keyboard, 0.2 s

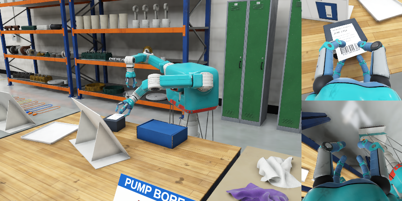R -171 465 2144, 0 100 0, 85 0 -52, 42, tips 0 -28 123, 28 0 123, 0 28 123, -28 0 123. L -226 568 1757, -61 50 -61, -75 -61 25, 42, tips 0 28 123, 28 0 123, 0 -28 123, -28 0 123. Base. Camera 1454, -1 26 96, 100 2 0

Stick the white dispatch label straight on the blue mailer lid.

R> x1 L> x9 thumb 0 -2 0 index -3 0 0 middle 0 3 0 ring 3 0 0
